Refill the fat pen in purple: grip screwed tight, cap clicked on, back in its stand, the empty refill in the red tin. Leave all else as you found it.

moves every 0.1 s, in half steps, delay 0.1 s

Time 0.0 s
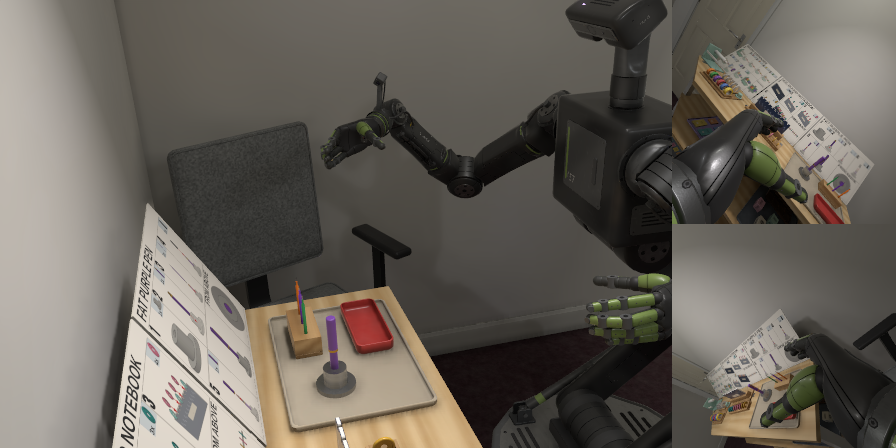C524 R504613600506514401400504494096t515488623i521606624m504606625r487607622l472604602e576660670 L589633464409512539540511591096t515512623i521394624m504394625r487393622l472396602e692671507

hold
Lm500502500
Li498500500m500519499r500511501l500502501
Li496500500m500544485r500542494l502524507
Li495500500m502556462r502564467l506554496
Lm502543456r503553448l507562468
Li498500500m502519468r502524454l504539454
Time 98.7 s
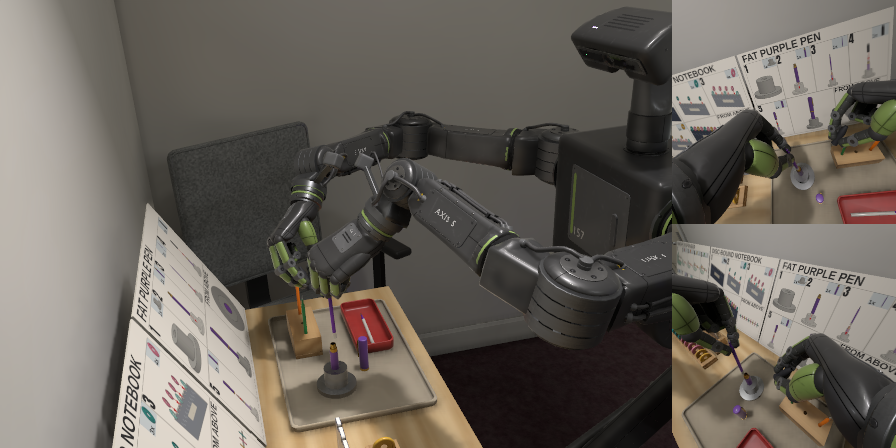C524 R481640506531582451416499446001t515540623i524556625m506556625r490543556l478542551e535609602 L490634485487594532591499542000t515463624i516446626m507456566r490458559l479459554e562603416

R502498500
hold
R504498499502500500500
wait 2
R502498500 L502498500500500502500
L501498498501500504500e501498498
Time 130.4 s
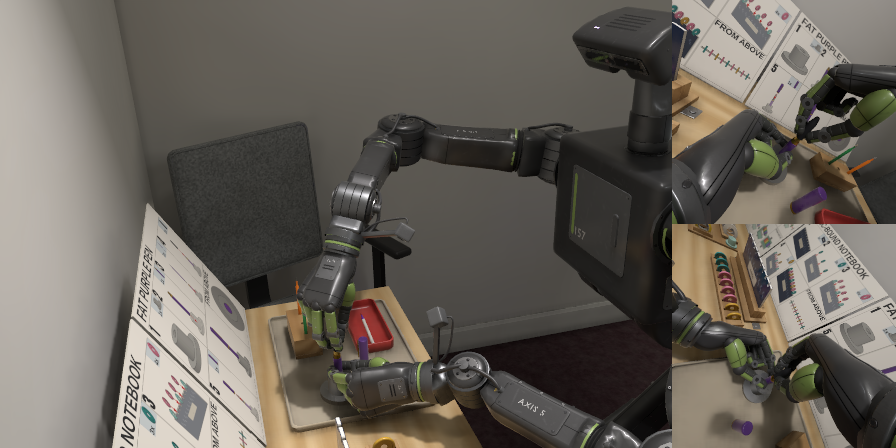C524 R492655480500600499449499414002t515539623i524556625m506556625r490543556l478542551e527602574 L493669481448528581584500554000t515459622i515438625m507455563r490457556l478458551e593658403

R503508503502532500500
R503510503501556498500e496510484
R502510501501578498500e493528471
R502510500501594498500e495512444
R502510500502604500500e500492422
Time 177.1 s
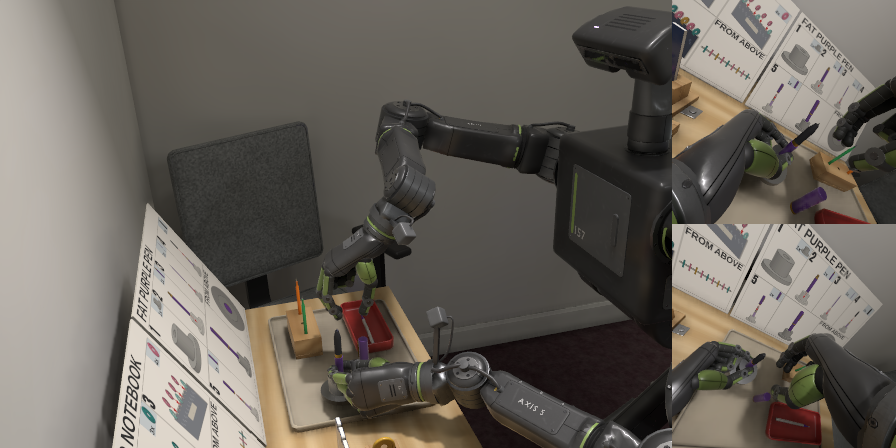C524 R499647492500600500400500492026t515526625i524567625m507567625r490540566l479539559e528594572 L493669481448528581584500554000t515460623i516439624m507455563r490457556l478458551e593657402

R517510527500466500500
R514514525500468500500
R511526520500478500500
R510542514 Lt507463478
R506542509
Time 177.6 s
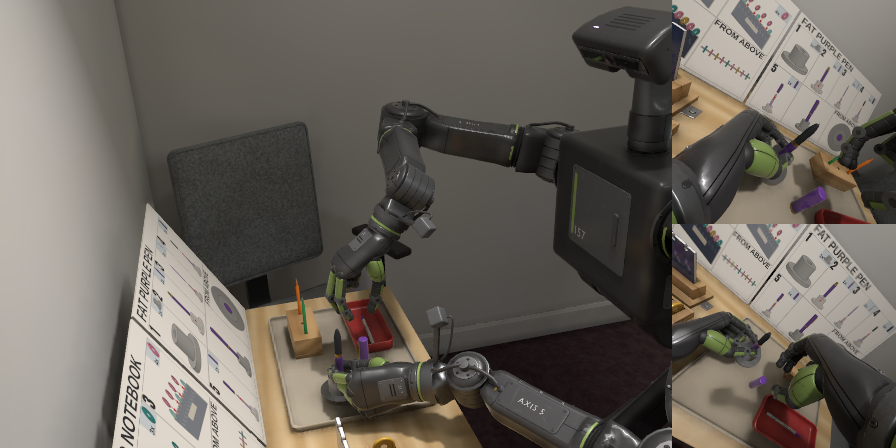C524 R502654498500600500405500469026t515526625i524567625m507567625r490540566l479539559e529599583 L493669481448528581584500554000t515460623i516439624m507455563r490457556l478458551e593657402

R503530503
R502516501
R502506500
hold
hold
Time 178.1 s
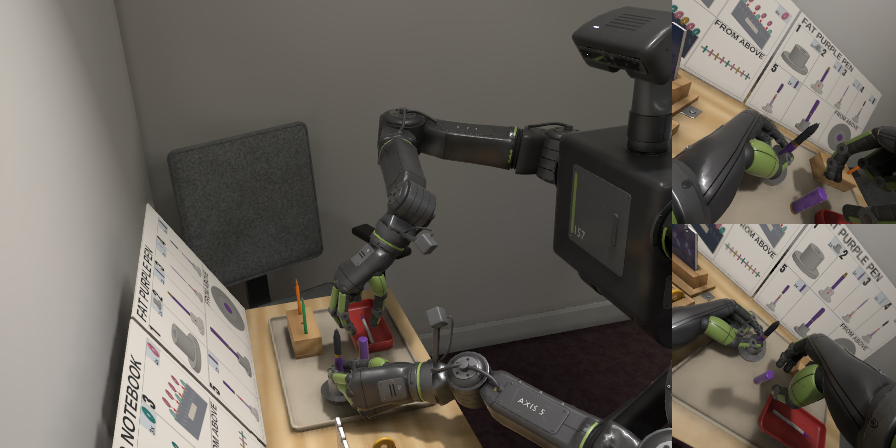C524 R502659498500600500405500470026t515526625i524567625m507567625r490540566l479539559e528601583 L493669481448528581584500554000t515460623i516439624m507455563r490457556l478458551e593657402

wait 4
R500498500
hold
hold
R505506495
R507514488
R505524488
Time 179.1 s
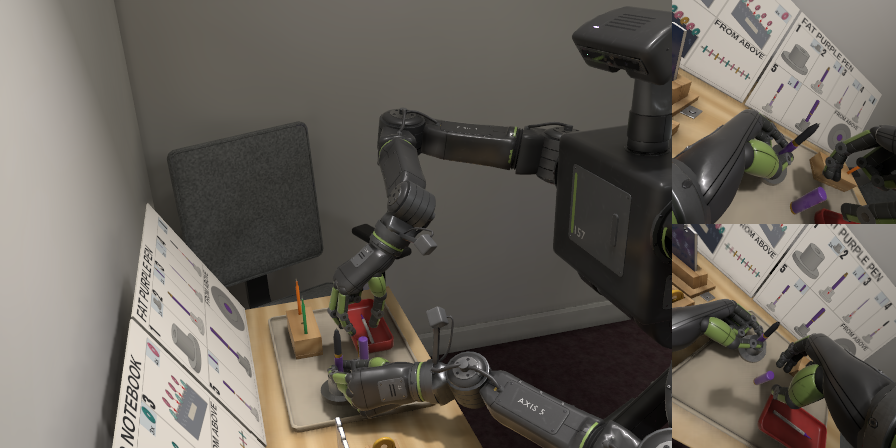C524 R503660497500600500405500470026t515526625i524567625m507567625r490540566l479539559e528602581 L493669481448528581584500554000t515460623i516439624m507455563r490457556l478458551e593657402

R504532491
R503538497
R502542500t500503500m500499500
R500542502t501507498i500498499m499497499r500500499l500500499
R500538502t500502500i500500501m500499500r500500501l500500501
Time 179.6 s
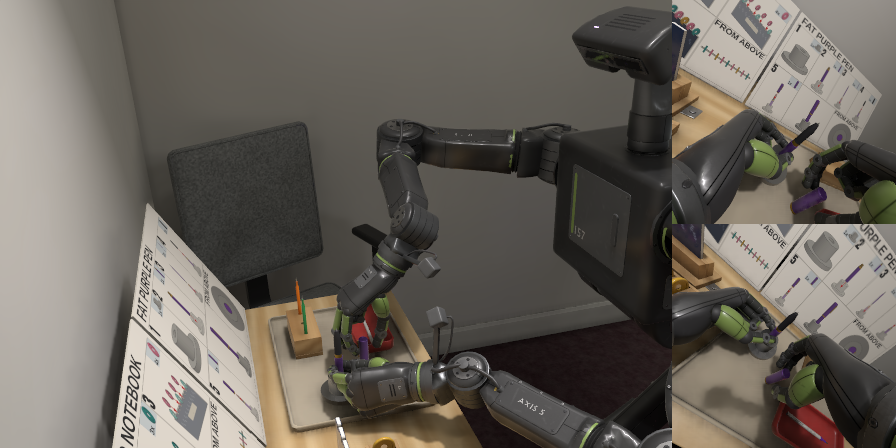C524 R503670495500600500405500470024t515527625i524567625m507566625r490540566l479539559e527608579 L493669481448528581584500554000t515460623i516439624m507455563r490457556l478458551e593657402

R502528501i500499500
R502518501r500500501l500500501
R502506500t500499500
R502500500
hold
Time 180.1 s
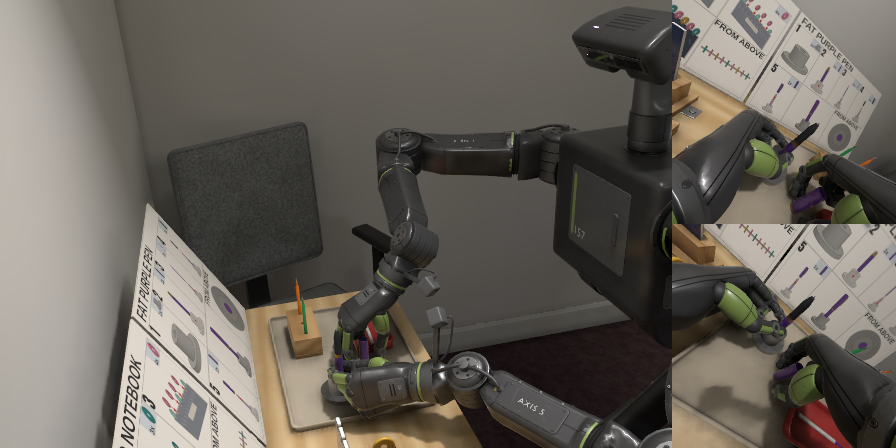C524 R503676495500600500405500470022t515528625i524566625m507566625r490540567l478539560e527611579 L493669481448528581584500554000t515460623i516439624m507455563r490457556l478458551e593657402

Rt500505500i500496500m500495500
hold
Rt500505500i500496500m500495500
Rt500505500i500496500m500495500
Rt500505500i500496500m500495500
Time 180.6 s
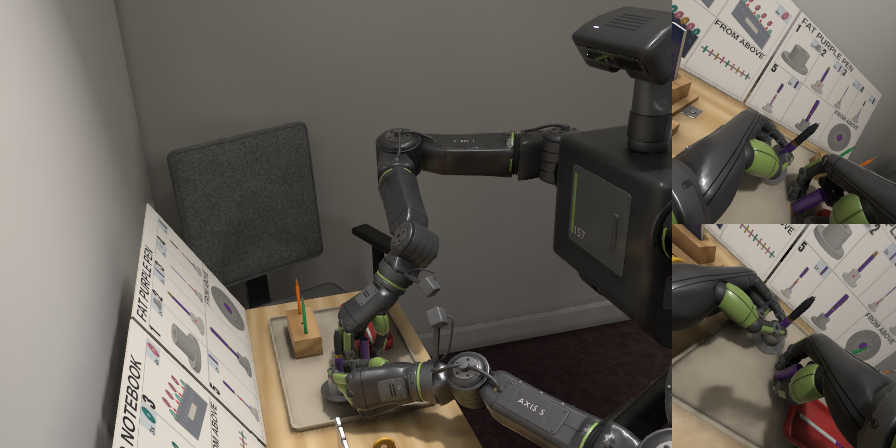C524 R503676495500600500405500470012t515533625i524561625m507560626r490540567l478539560e527611579 L493669481448528581584500554000t515460623i516439624m507455563r490457556l478458551e593657402

Rt500500499i500496500m500499500
Rt500502499i500499500m500498499
Rt500507498i499499499m499496498r500500499l501500499
Rt501512497i499497499m499494498r500500497l501500497
Rt501509498i499497499m499496498
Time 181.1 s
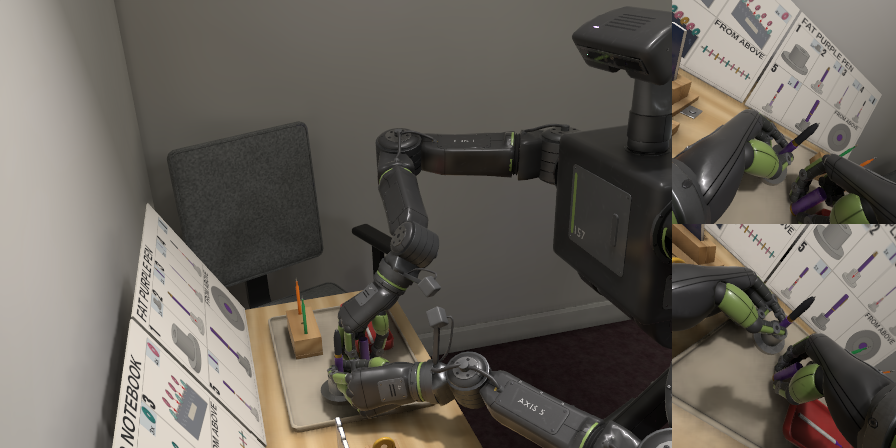C524 R503676495500600500405500470009t515535624i523560625m506558626r490540566l479539559e527611579 L493669481448528581584500554000t515460623i516439624m507455563r490457556l478458551e593657402

Rr500500497l501500497
Rt500507498m500496498r500500497l501500497
Rr500500497
hold
Rr500500497l500501498
hold
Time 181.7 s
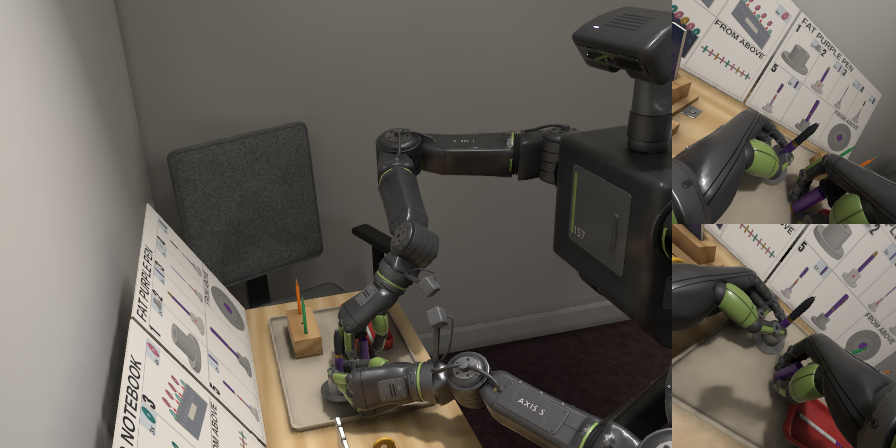C524 R503676495500600500405500470009t515535624i523560625m506558625r490540561l479539554e527611579 L493669481448528581584500554000t515460623i516439624m507455563r490457556l478458551e593657402

hold
R502478501r500501499l500501499
R502456501
R500430502498500500500
R500412500t499507498m500496499r499501499
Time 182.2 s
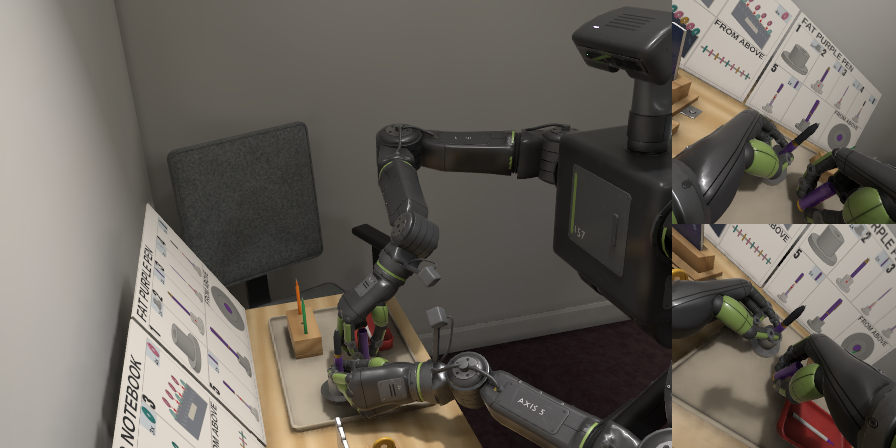C524 R503668495500600499405500470009t515535624i523560625m506558625r491541559l479541553e527607580 L493669481448528581584500554000t515460623i516439624m507455563r490457556l478458551e593657402

R500402498498500500500
R499404494496500501500
R488414484
R478428468
R468450454500500502500
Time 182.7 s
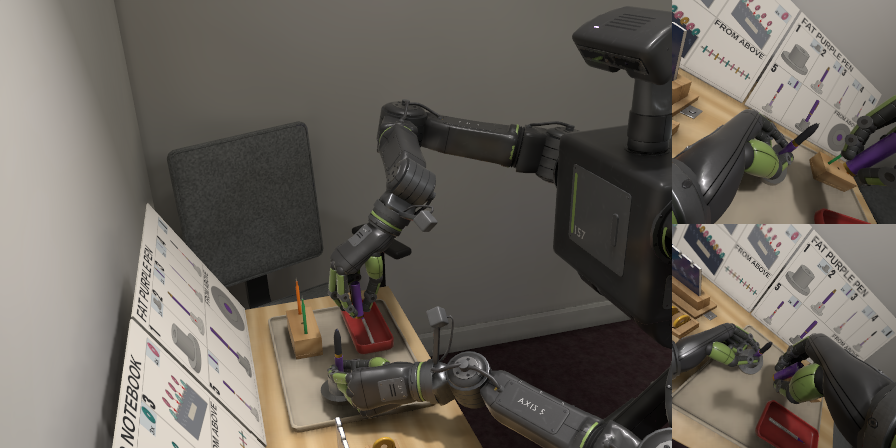C524 R500644492500600498405499470009t514536624i523559625m506559626r490541558l479541553e528595578 L493669481448528581584500554000t515460623i516439624m507455563r490457556l478458551e593657402

R463468447
R466492453
R475508465t501508498i499496499m500495498r500501499l500501499
R488516482t501509497i499495498m500494497
R497514497r500501498
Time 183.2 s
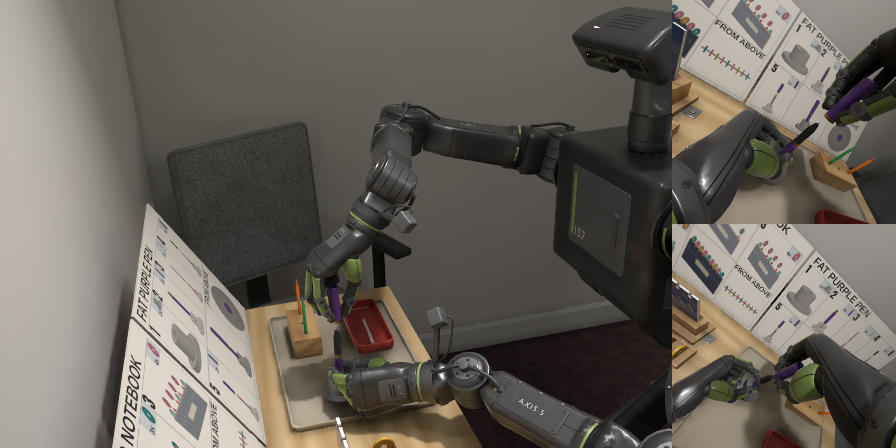C524 R493643480499600498405498470008t515535624i523559625m506559626r490542557l478541552e527595566 L493669481448528581584500554000t515460623i516439624m507455563r490457556l478458551e593657402

Rr500501499
R503502503m500495498r500501499l500500499
hold
hold
R500498502
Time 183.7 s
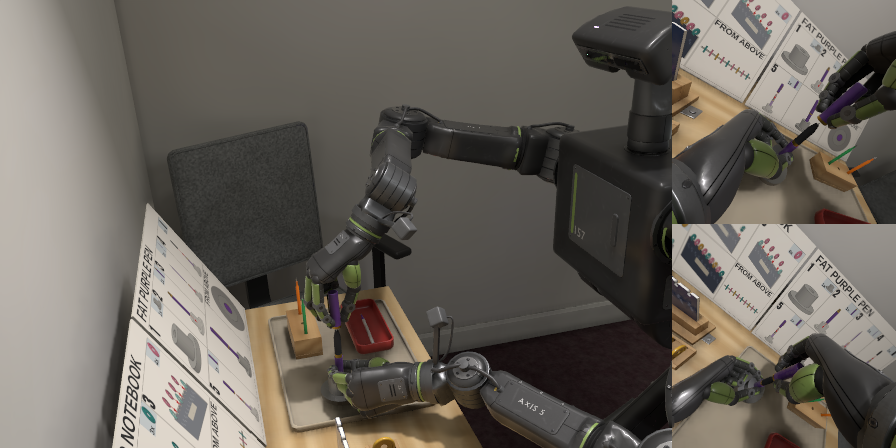C524 R493644481499600498405498470008t515535624i523559625m507558626r490543556l478542551e527596567 L493669481448528581584500554000t515460623i516439624m507455563r490457556l478458551e593657402

R499500502
R499504504
R499508504
R500508502
R502508501
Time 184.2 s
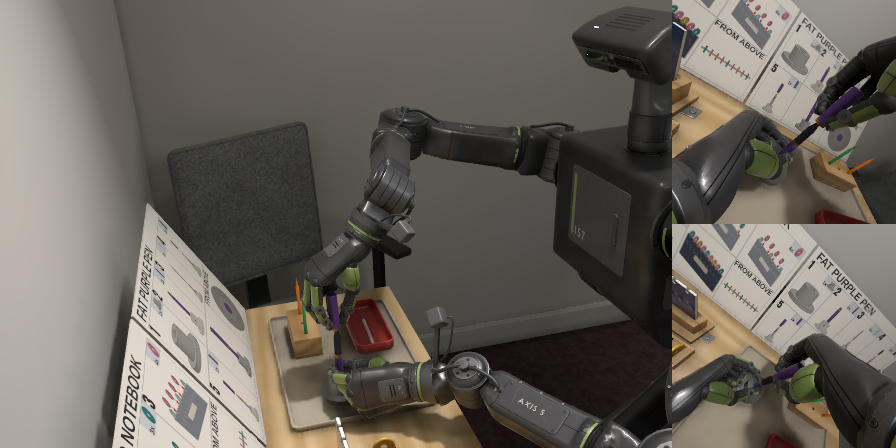C524 R492646481499600498405498470008t515535624i523559625m507558626r490543556l478542551e527597567 L493669481448528581584500554000t515460623i516439624m507455563r490457556l478458551e593657402

R502508501
R502510501
R502510500t501508498i500497499
R500510500t500507498m500496498
R500510502l501500501
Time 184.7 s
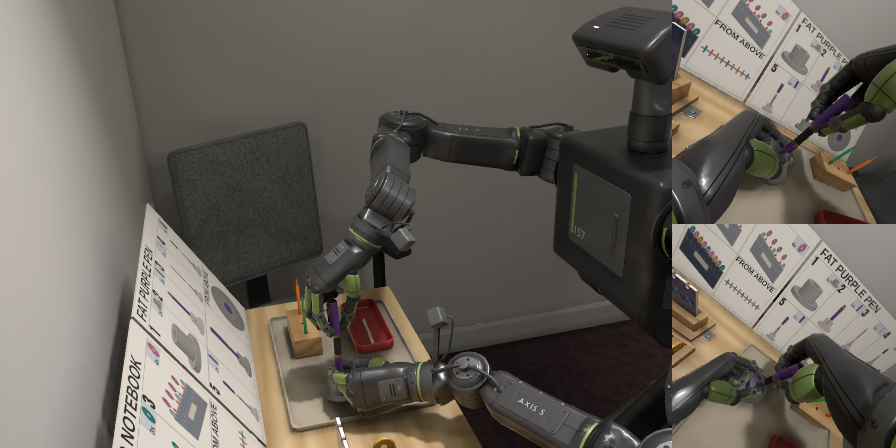C524 R492649481499600498405498470008t515535624i524559625m507558626r490543556l478542551e527598567 L493669481448528581584500554000t515460623i516439624m507455563r490457556l478458551e593657402

R502510501r500500501
R502508501
R500508502
R500510502
R500510502
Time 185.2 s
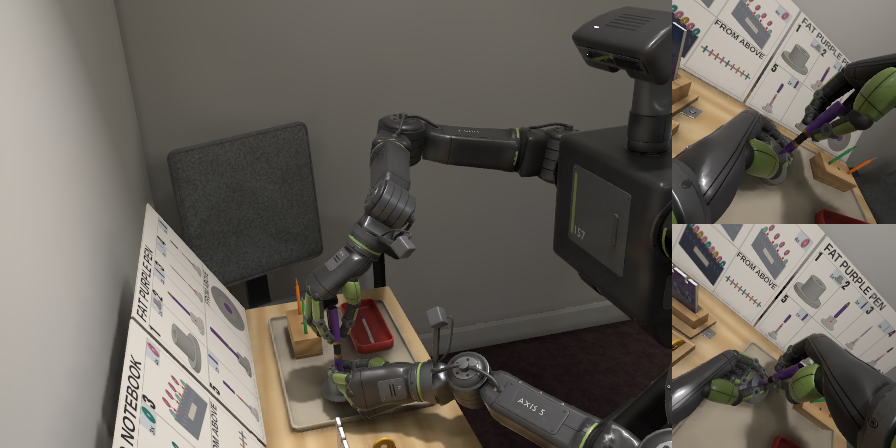C524 R492652481499600498405498470009t515535624i524559625m507558625r490543557l479542552e526600567 L493669481448528581584500554000t515460623i516439624m507455563r490457556l478458551e593657402

R502510501
R502508501
R502508501
R500510502
R500510502
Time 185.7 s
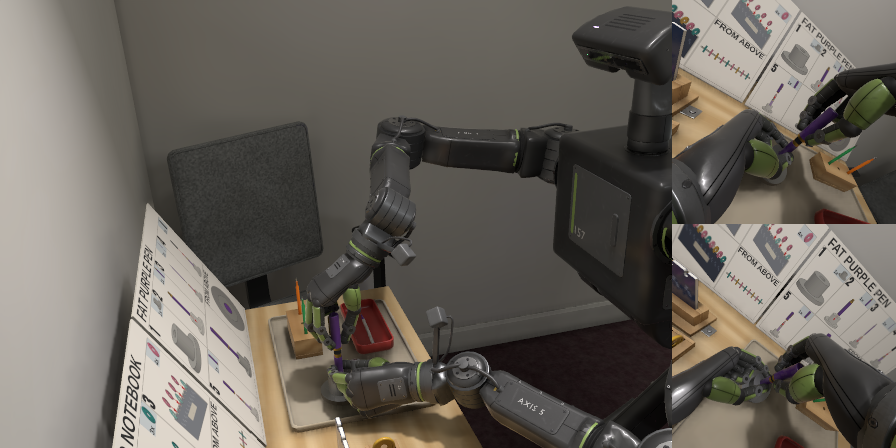C524 R492655481499600498405498470009t515535624i524559625m507558625r490543557l479542552e526602567 L493669481448528581584500554000t515460623i516439624m507455563r490457556l478458551e593657402

R500510502
R502510501
R502510501
R500506502t501508498
R500502502
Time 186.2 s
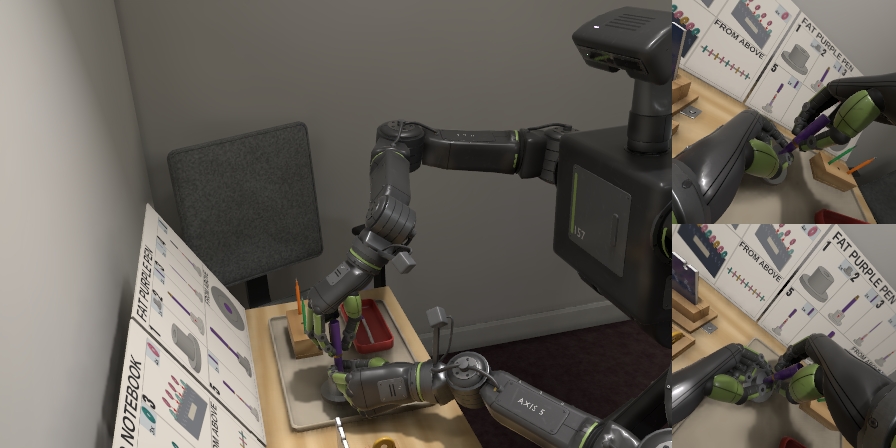C524 R492658481499600497405498470008t515535624i524559625m507558625r490543557l479542552e526603566 L493669481448528581584500554000t515460623i516439624m507455563r490457556l478458551e593657402

hold
R502498501t501510497i499496499
Rm499495499r500500499
hold
R500498502m499495498l500500499
hold
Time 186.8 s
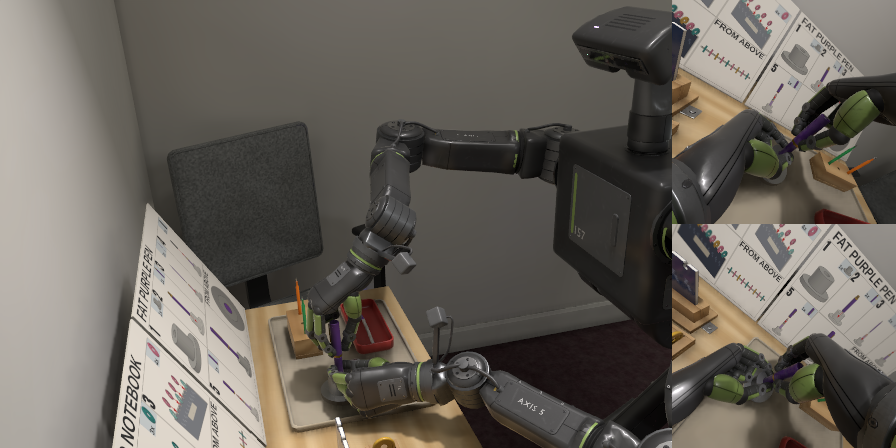C524 R492658481499600498405498470008t515535624i524559625m506558626r490543557l479542552e526603566 L493669481448528581584500554000t515460623i516439624m507455563r490457556l478458551e593657402

hold
Rt501509498m500497499
Rt500504499i500498499m500499499
Rt500499500i500501500m500501500
Rt500497500i500503500m500503500
Rt500495500i500505500m500505500
Rt500494500i500507500m500507500r500499502l501498502
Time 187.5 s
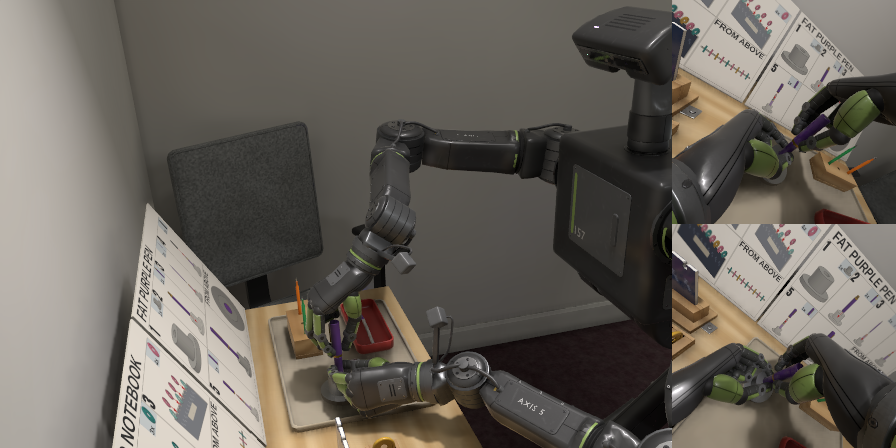C524 R492658481499600498405498470012t515533625i524561625m506560625r490543556l478542551e526603567 L493669481448528581584500554000t515461623i516439624m507455563r490457556l478458551e593657402

Rt500496500i500504500m500505500r500498506l501498505
R502498500l500499504 L500498502
Rr500499503l500499503
R502490500r500500502l500500502
R500480502r500500502
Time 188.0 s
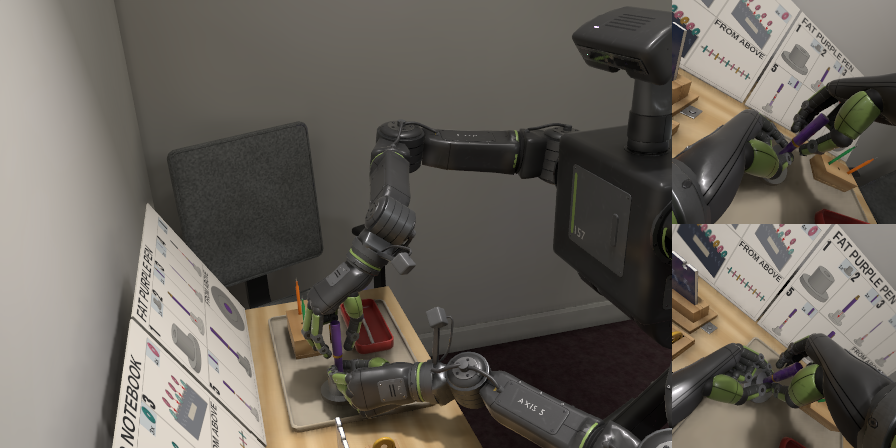C524 R492658481499600498405498470022t515528625i524566625m506565625r490541562l478539555e526603566 L493669481448528581584500554000t515461623i516439624m507455563r490457556l478458551e593657402

R500466502r500500503l500500502
R500456502502500500500
R500450500r500500502l500500502
R500450500501498498500t500504500i500498501m500496500l501500502
R500460502t500506500i500496501m500495500
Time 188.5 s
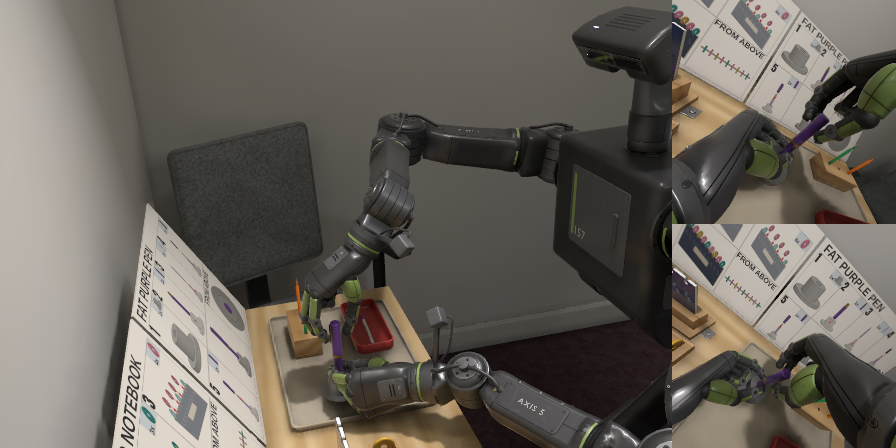C524 R492648481499600499405499470022t515528625i524565625m506565625r490541565l478539558e527597566 L493669481448528581584500554000t515461623i516439624m507455563r490457556l478458551e593657402

R502472501502500500500i500495500m500495500
R502484501t500505500i500493500m500495500
R500492502t500505500i500493500m500495500
Rt500505500i500494500m500495500
Rt500505500i500493500m500495500
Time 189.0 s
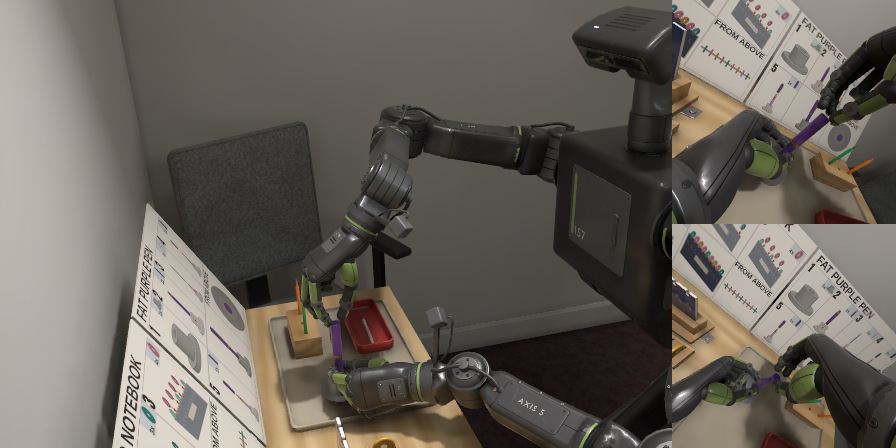C524 R492643481500600500405500469006t515536625i524557626m506557626r490541566l479539559e527595565 L493669481448528581584500554000t515461623i516439624m507455563r490457556l478458551e593657402

Rt500505500i500494500m500495500
Rt500503499i499497499m500499499
Rt500509497i498494498m500495498l500500499
R504500501t501516494i498492496m500492496r500500497l500500498
R506504499t502520492i498492496m500490496l501500497
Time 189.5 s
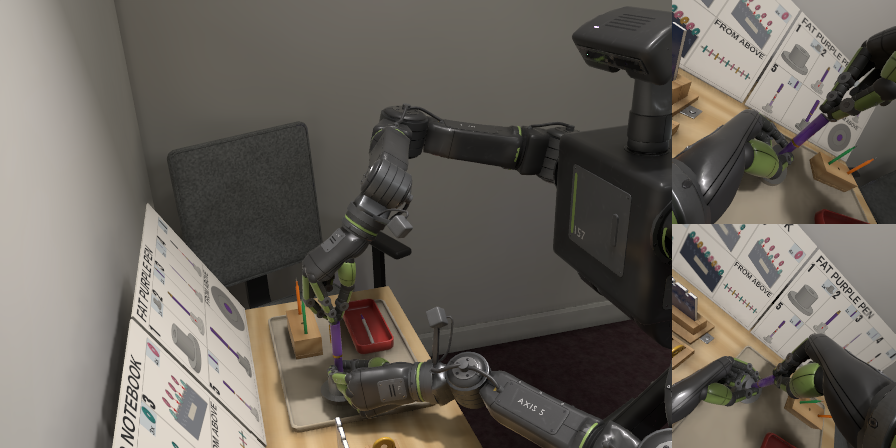C524 R492643481500600500405500469000t514541624i523549625m506552624r490541566l479539559e527595565 L493669481448528581584500554000t515461623i516439624m507455563r490457556l478458551e593657402

R506508499t502510497i499497499m500496499r500500497
R502508500t501504499i500501500m499500500r500500497l501501497
R502512501t502509497i500499499m499498499l500500498
R501518504t502516494i499495497m499495498r500500497l500500498
R501522504t503521491i498492496m499493496r500500497l500500498
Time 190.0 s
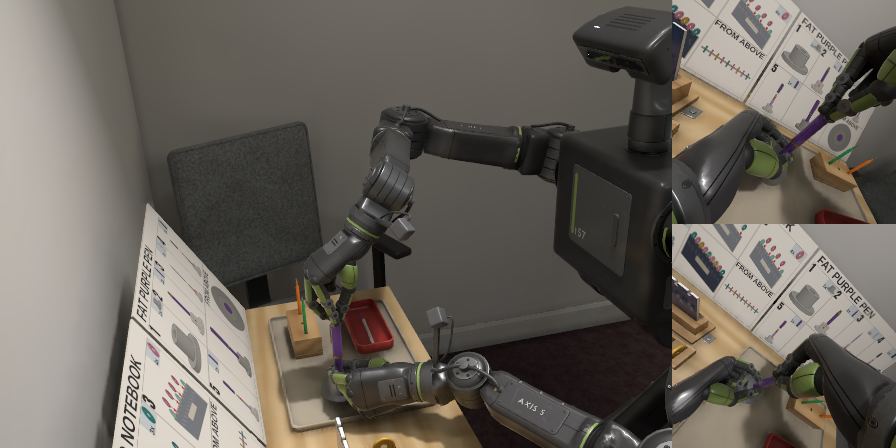C524 R492644480499600499405499469000t514542624i523548625m506549624r490541561l479540555e527596565 L493669481448528581584500554000t515460623i516439624m507455563r490457556l478458551e593657402

R501526504t503519492i498494497m500494497
R502530501t503518493m500494498r499501498
R501534504t504521491i497493497m500493497l500501499
R501538504r500501498l500501499
R500500502500500500500r500501498l500501499 L498500500
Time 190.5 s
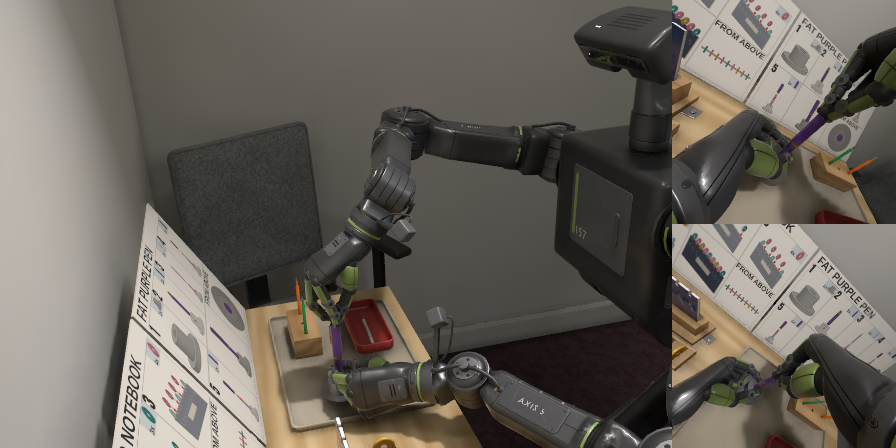C524 R492644480498600499405498469000t514543624i523547624m506549623r490541558l479540553e527596565 L493669481448528581584500554000t515460623i516439624m507455563r490457556l478458551e593657403

R501500504501500498500l500501499 Lt506465479
R499502502i498493496r500501499l500501499
Rt503519493i498494497r500501499
Rt503518493m500493497
Rt503516494i499495498m500494498r500501500
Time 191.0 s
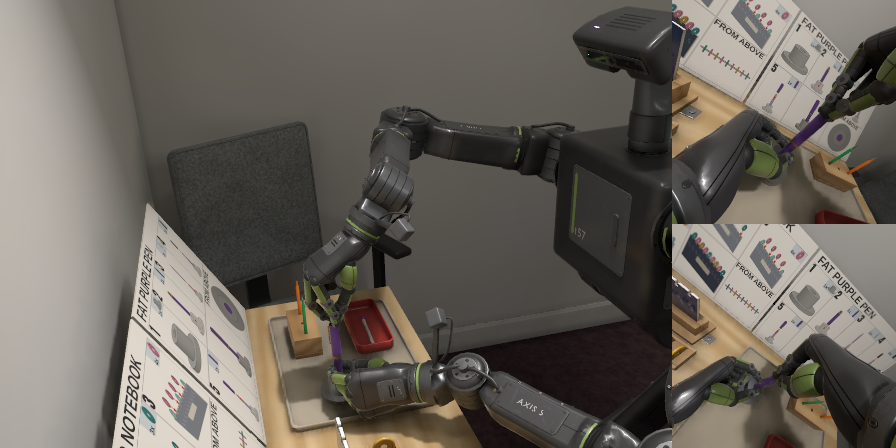C524 R492644480499600499405499469000t514543624i523547624m506549624r490542556l478542551e527596565 L493669481449528581584500554000t516460623i516439624m507455563r490457556l478458551e593657403

R503500503i499496498m499495498
R503490505t502514495i499497498r500500501l501499501
R504478507t502510497i500501500m499497499r500499502
R505462511498502499500t502500500i501508502m501506501
R509454520493504498500t501481501i502524503m501520502r499500504l501499505 Lt504472486i509541476
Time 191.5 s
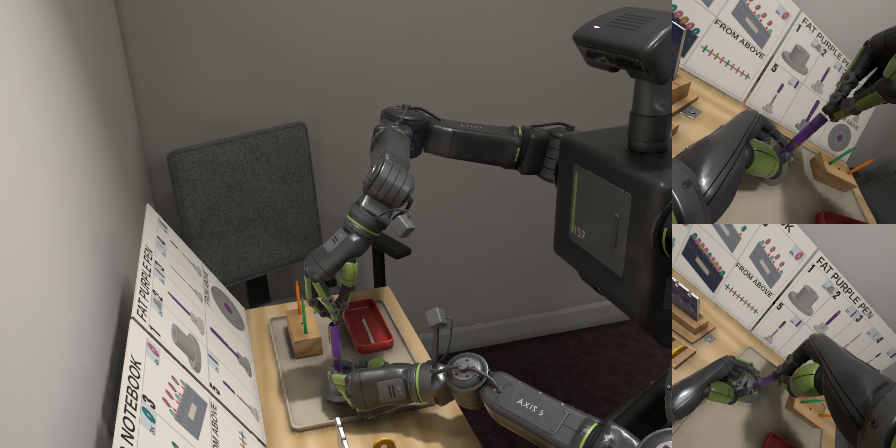C524 R492641481500600499405499469000t514543624i523548625m505550625r490542557l479541552e528594566 L493669481448528581584500554000t516460623i516439624m507455563r490457556l478458551e593657402

R516460539483508496500t501468501i503535502m501531501r500497505l500499505 Lt501490497i503516495
R520474557472512494500t501469500i501529499r500498506 Lt500501500i500499500
R520480567466514494500i499518497m500517499r500499504 Lt500501499i500495500
R523482569465514492500t500492499r500501503l500500502 L503498503t500497499i499499500
R524482566467514491500r500500502 L507492496t500499499i500499500
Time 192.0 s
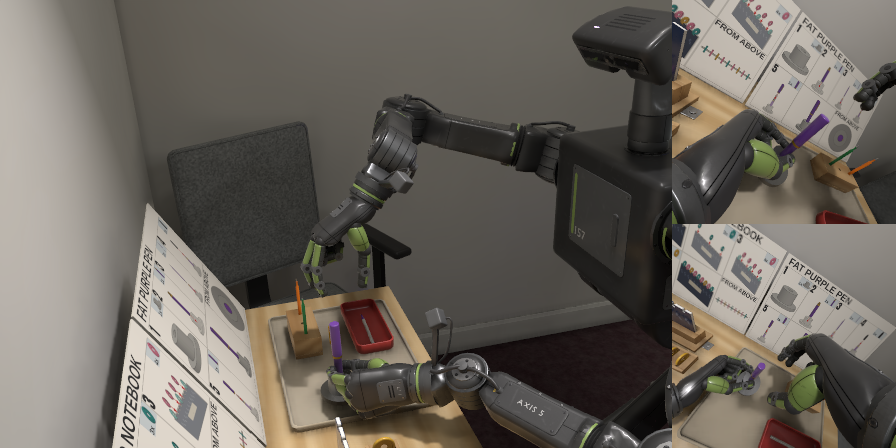C524 R497633493503597477402498479056t515511625i524583626m506582626r490540564l478540557e531596589 L492669481448528581584500554003t516464623i516437624m507455563r490457556l478458551e593657402

R524484566468514493500 L511486487t499512500i499491500m500501502r500501502l500501501
R524484564466514494500l500500501 L515480478t499520500i499483500m500501505r500500504l500501503
R523484562468514493500 L520476473t499513501i499489501m500500506r500501504l500501503
R518486551476512493500l500499501 L526470471498500499500t500516501i500485501m500500506r500503504l501502505
R512490534483508496500 L528466471495500495500t500512501m500500506r500502505l501501503
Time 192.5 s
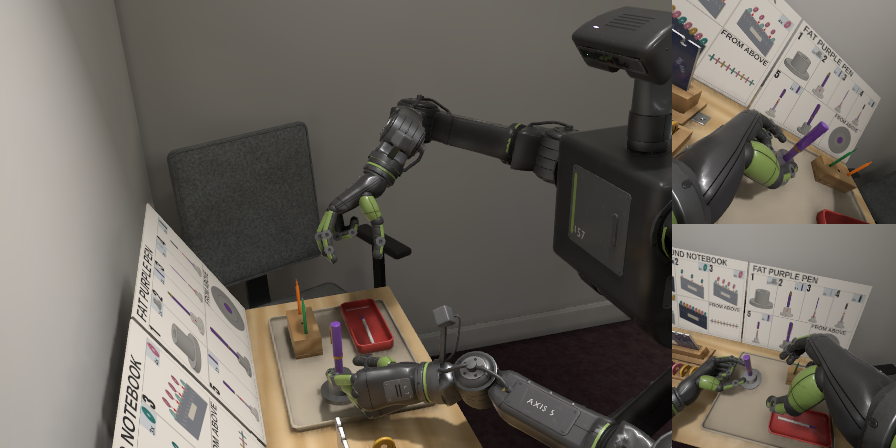C524 R502629508503587450400499492060t515509625i524584625m506584625r490540566l478540559e540602609 L495666477448528581584500554024t515479624i515424625m507456567r490458559l478459553e596655398

R508494515491502498500 L532458472486500491500i500494500m500501505r500501505
R503498503498500499500l501500500 L537448473476500485500l500500502
L541444476473500482500e499406461
L544444477473500482500r500500501e499410471
L542444480471500482500r500500501l500500502
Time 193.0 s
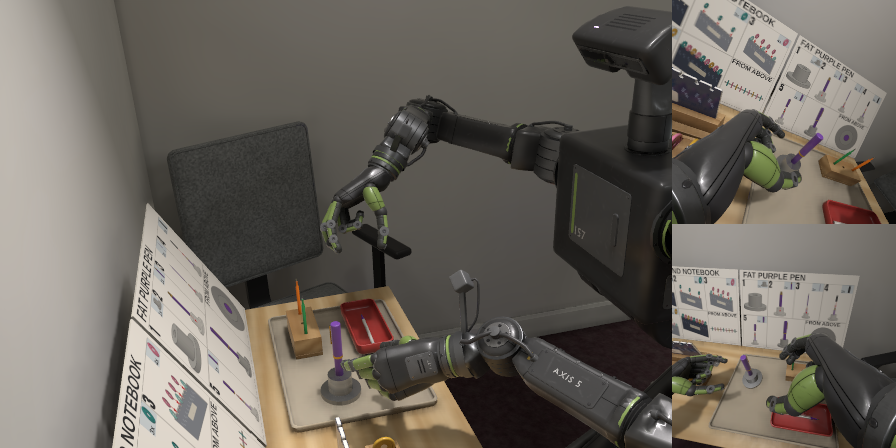C524 R503628512503582443400501495060t515509625i524584625m506584625r490540566l479539560e544604615 L506653468453548574584500554039t515490625i515416625m507457574r490460565l478460557e598632386

L542444480471500480500
L542444480471500480500
L540446480473500482500l501501501
L534456486478502485500
L522470490485502489500
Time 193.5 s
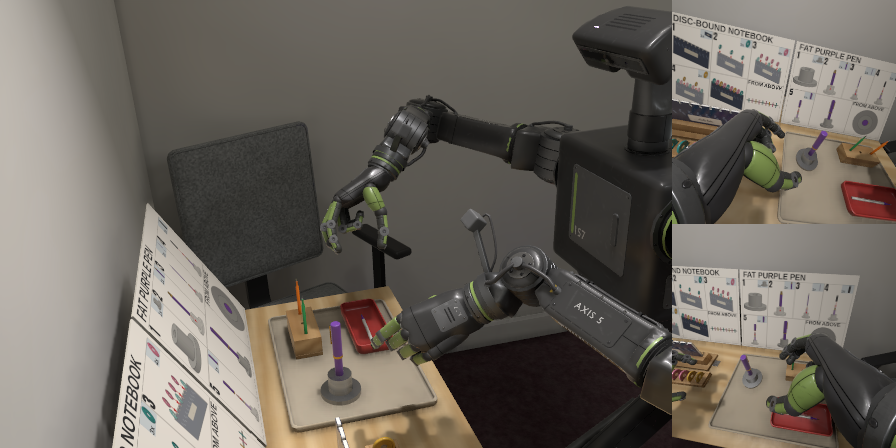C524 R503628512503582443400501495060t515509625i524584625m506584625r490540566l479539560e544604614 L517640462463573558584500554040t515491625i515416625m507457574r490460566l479461560e598616384

L511484495
hold
hold
hold
hold
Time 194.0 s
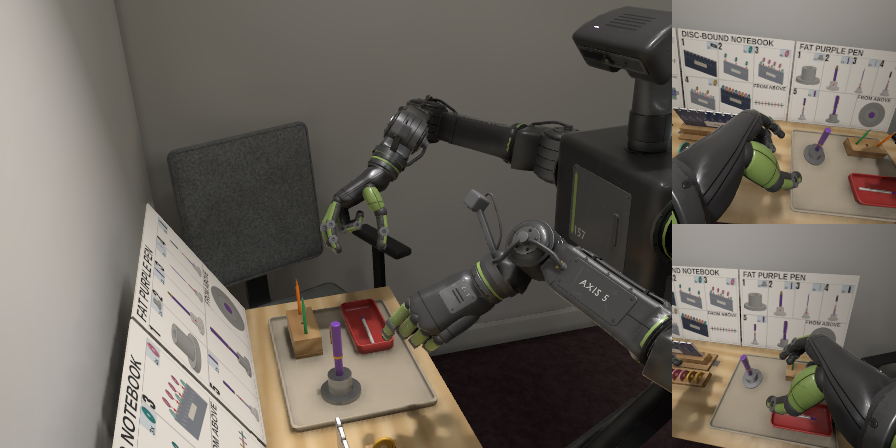C524 R503628512504582443400501495060t515509625i524584625m506584625r490540566l479539560e544604614 L519638460466577554584500554040t515491625i515416625m507457574r490460566l479461560e598615384

hold
hold
hold
hold
hold
